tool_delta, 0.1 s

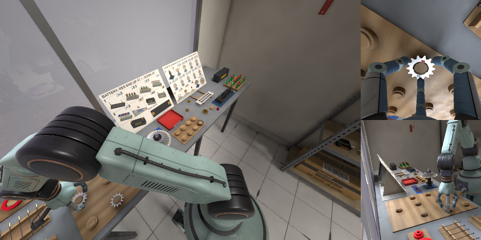R -454 649 105, 0 100 0, -76 0 65, 58, tips 0 -37 146, 32 18 147, -32 18 146. Base. Camera 673, 0 74 67, 100 0 0

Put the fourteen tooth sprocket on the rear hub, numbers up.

R500500497500500500485t500502499i497498499m503498499 B500500500
